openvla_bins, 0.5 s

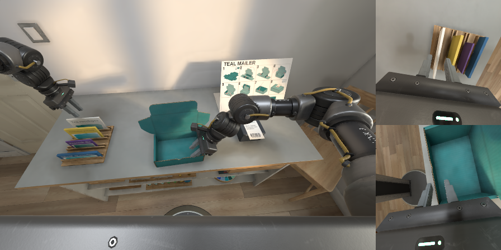R 23 117 615, -54 57 62, -14 -78 61, 30. L -535 -65 667, 17 59 79, 6 79 -61, 32. Base. Head 0 53. Camera 663, 0 -61 -80

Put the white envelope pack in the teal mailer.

129 131 129 128 128 128 69 128 133 133 128 127 127 74 128 128 128 128 128
